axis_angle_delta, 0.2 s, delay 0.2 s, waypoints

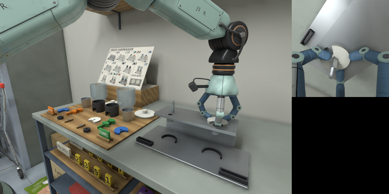R 499 -379 112, -3 -2 -100, 98 20 -3, 38, tips 0 -28 133, 23 14 132, -24 13 132. Base. Camera 15 -434 311, 80 54 -26, 56 -83 0

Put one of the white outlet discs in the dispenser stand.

position: 0.0 0.0 0.1; gripper: 2.3; thumb: 0.0 0.6 -0.3; index: -0.5 -0.4 -0.2; middle: 0.6 -0.5 -0.3
base: 0.0 0.0 0.0
